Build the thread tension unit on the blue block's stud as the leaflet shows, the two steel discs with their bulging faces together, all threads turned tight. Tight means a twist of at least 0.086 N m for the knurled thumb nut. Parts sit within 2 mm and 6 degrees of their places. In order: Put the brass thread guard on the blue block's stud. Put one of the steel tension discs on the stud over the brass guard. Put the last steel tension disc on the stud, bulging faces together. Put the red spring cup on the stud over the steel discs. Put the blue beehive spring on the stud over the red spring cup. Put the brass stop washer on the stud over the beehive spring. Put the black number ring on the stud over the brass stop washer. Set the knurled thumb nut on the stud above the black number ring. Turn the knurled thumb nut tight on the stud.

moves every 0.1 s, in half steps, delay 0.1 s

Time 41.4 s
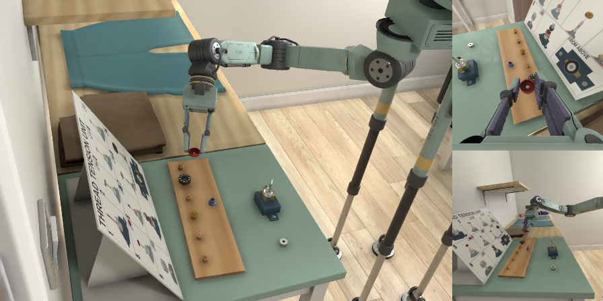C539 R504691494495567426400499506028e559684606

R604484448
R606486449
R606486449
R603486450
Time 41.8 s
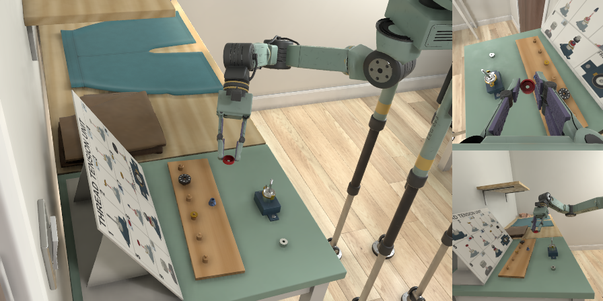C539 R525688484495567426400499506028e558682606

R599490450
R588496456
R556506472
R525514487
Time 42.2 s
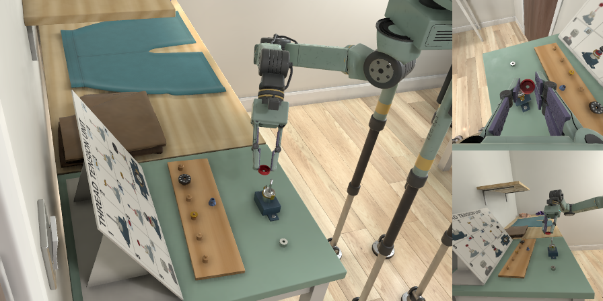C539 R544687475496567426400500506028e555680603

R508516497
R503510499
R500504500
R500502500
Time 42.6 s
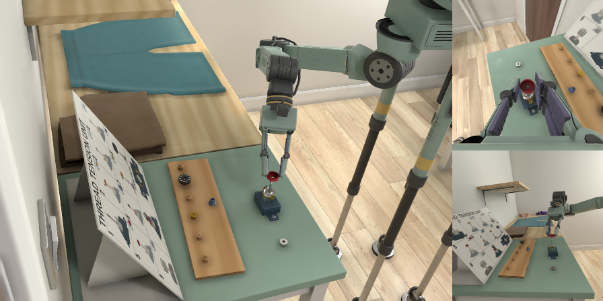C539 R546689474496567426400500505028e556682603

hold
hold
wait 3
R497506501
R497510501e504514500
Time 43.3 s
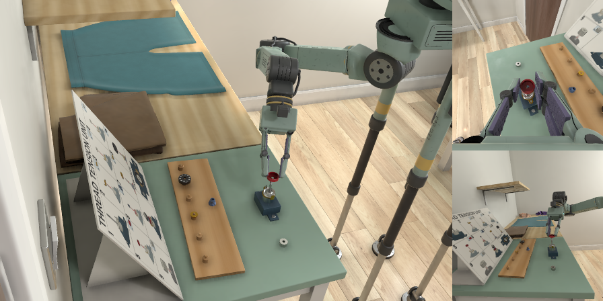C539 R546690474496567426400500505028e556682603

R499518502
R500524500
R500534500
R500540500
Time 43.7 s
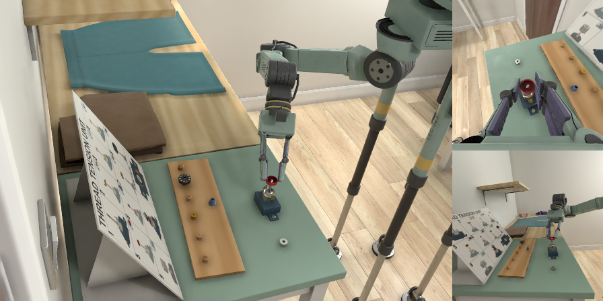C539 R546694474496567426400500505028e558686603

R500536500
R500524500
R500514500
R500508500
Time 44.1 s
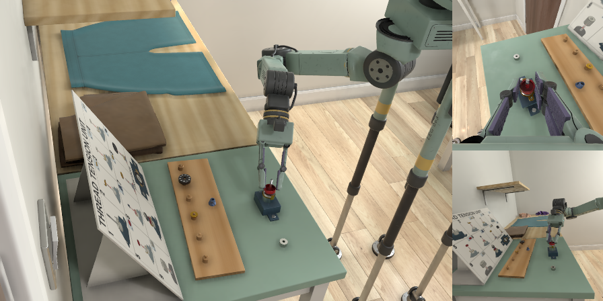C539 R546700474496567426400500505028e560689604

hold
hold
hold
R500500500500500500511
hold
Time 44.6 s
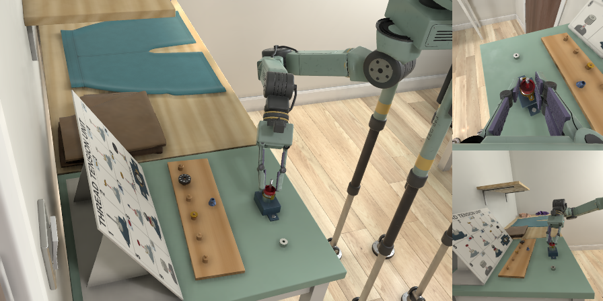C539 R546700474496567426400500505028e560689604

hold
hold
hold
hold
R500494500503500499500
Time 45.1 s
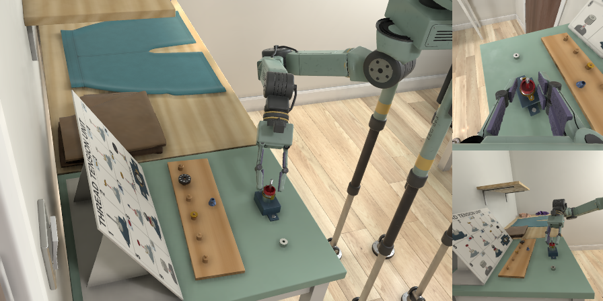C539 R546700474496567426400500505039e560689604

R500482500504500500500
R496462498512500499488
R490440498521500498500
R477438497529500498500
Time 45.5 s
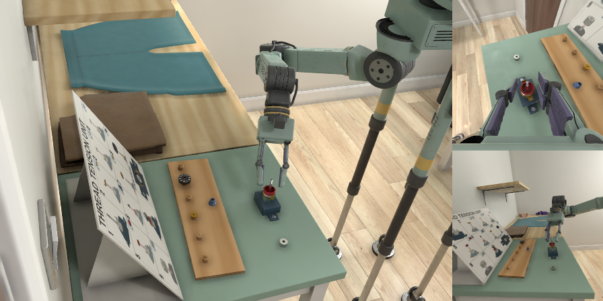C539 R545693474497573432400500505035e554680600

R464454493536500498500
R449480492538500497500
R438502492538500497500
R431518493538500497500
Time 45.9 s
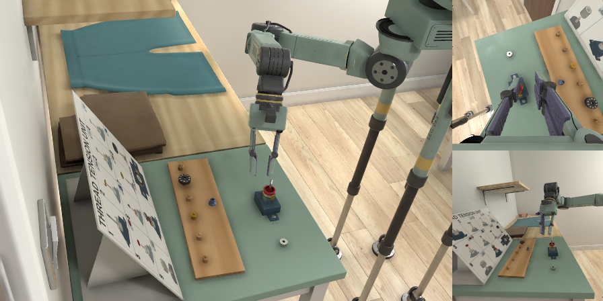C539 R535688472498588453400501505027e544661587

R427526492538500499500
R425530491538500499500
R423532490539500500500
R432538491538500499500
